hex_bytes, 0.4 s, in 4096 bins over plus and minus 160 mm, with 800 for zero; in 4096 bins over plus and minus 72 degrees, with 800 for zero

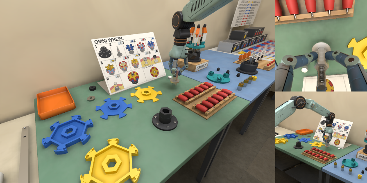R 200 284 662, 0 100 0, -100 0 0, 19, tips 0 -17 146, 15 9 146, -15 9 146. Base. Camera 376, -1 51 86, 100 2 0

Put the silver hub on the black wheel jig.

BD89656238088058C9F88800800800800800800800800800800800800
